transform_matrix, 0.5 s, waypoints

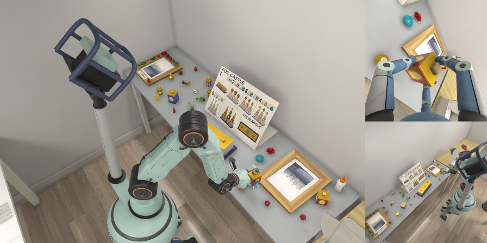R 435 -182 170, 81 0 -58, 30 -86 42, 48, tips 0 -32 146, 25 16 146, -30 18 147. Base. Camera -164 -695 1474, 30 58 -75, 82 -56 -10
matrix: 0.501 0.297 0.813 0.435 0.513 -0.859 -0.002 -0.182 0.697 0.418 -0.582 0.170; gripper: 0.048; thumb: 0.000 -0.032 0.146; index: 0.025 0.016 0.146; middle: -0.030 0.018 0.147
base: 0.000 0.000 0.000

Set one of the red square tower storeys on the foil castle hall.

matrix: 0.119 0.731 0.672 0.445 0.701 -0.541 0.464 -0.037 0.703 0.416 -0.577 0.186; gripper: 0.033; thumb: 0.000 -0.013 0.140; index: 0.005 0.005 0.137; middle: -0.007 0.001 0.137
